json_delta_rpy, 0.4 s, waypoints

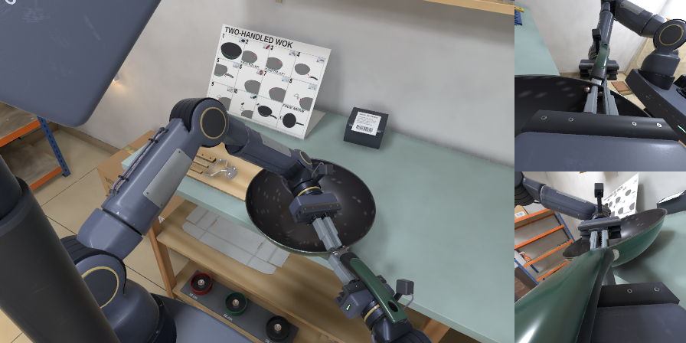R 419 -121 67, 53 85 -2, 80 -51 -32, 7. L 441 -100 88, -62 -76 -22, -78 56 27, 10. Base. Camera -63 -209 746, 63 39 -67, 52 -85 0

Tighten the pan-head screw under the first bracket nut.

{"right": {"position": {"x": 2.7, "y": 2.9, "z": 2.3}, "rotation": {"roll": 0.3, "pitch": 0.2, "yaw": 0.1}, "grip": 0.04}, "left": {"position": {"x": -3.9, "y": -4.5, "z": -1.9}, "grip": 0.05}}
